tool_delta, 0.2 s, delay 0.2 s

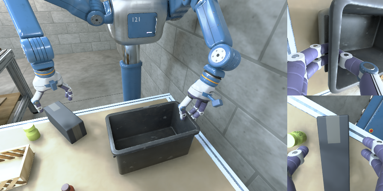R -354 395 489, -16 98 14, 65 0 76, 96, tips 0 -57 146, 12 56 147, -12 56 147. L 154 391 408, -38 91 -13, -87 -41 -29, 1, tips 0 5 144, 12 -13 146, -12 -13 145. Camera 516, 1 59 81, 100 -1 0

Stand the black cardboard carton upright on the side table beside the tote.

R501500515500500500501t500500500i500500500m500500500 L500500500500500500499t500493497i500504499m500504499
